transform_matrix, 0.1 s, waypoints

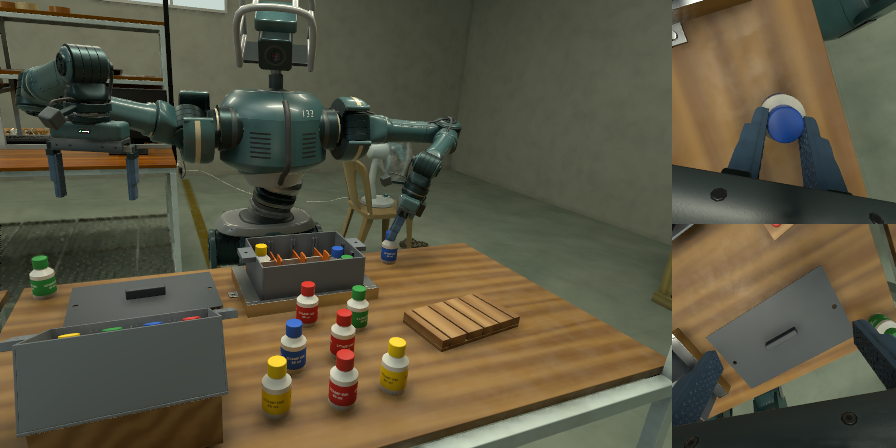R 388 -412 275, 0 -1 -100, -29 -96 1, 110. L 240 280 86, -18 -28 -94, -86 51 1, 27. Base. Camera 1243 -318 492, -87 37 -32, 37 93 6
right matrix: 0.958 -0.288 -0.003 0.388 -0.288 -0.958 -0.010 -0.412 0.001 0.011 -1.000 0.275; gripper: 0.110
left matrix: -0.477 -0.860 -0.181 0.240 -0.812 0.510 -0.284 0.280 0.337 0.012 -0.941 0.086; gripper: 0.027
base: 0.000 0.000 0.000

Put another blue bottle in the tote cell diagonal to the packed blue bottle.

right matrix: 0.958 -0.288 -0.002 0.388 -0.288 -0.958 -0.010 -0.412 0.001 0.011 -1.000 0.274
left matrix: -0.475 -0.862 -0.176 0.240 -0.814 0.507 -0.284 0.280 0.334 0.009 -0.942 0.105; gripper: 0.022
